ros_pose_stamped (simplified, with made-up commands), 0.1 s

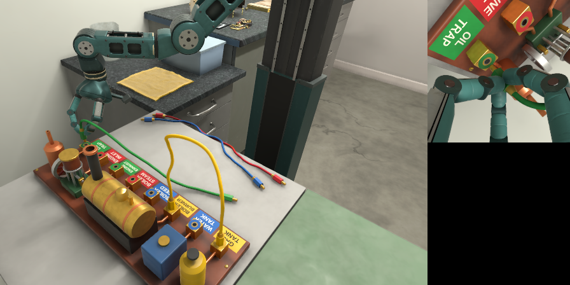R 561 -251 91, 56 27 -78, 71 32 62, 3, tips 0 -1 144, 12 7 150, -12 7 150. Base. Camera 806 468 581, -59 -53 -61, -69 72 5
pose: {position: {x: 0.5610, y: -0.2514, z: 0.0912}, orientation: {x: 0.508, y: 0.795, z: 0.282, w: 0.174}}
gripper: {position: 0.0026}
thumb: {thumb_x: 0.0000, thumb_y: -0.0012, thumb_z: 0.1438}
index: {index_x: 0.0122, index_y: 0.0071, index_z: 0.1496}
middle: {middle_x: -0.0116, middle_y: 0.0067, middle_z: 0.1500}
base: {forward: 0.0000, left: 0.0000, turn_left: 0.000}

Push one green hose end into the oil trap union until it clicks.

pose: {position: {x: 0.5601, y: -0.2524, z: 0.0871}, orientation: {x: 0.508, y: 0.794, z: 0.284, w: 0.175}}
gripper: {position: 0.0180}
thumb: {thumb_x: 0.0000, thumb_y: -0.0025, thumb_z: 0.1450}
index: {index_x: -0.0237, index_y: -0.0079, index_z: 0.1187}
middle: {middle_x: 0.0243, middle_y: -0.0083, middle_z: 0.1181}
